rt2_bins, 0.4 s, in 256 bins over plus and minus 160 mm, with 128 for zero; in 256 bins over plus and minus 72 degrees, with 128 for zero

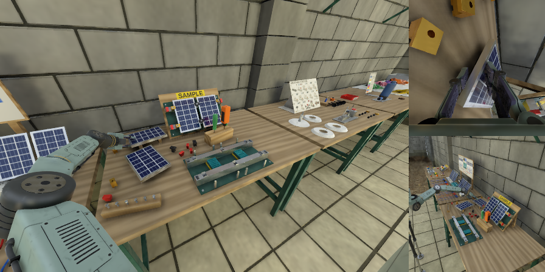R 1046 69 895, 68 -44 -59, 50 -31 81, 36. Base. Head -26 32. Camera 236 -39 1367, 76 -37 -53, -44 -90 0

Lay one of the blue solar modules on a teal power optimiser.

0 128 128 128 128 128 128 237 128 128 128 128 128
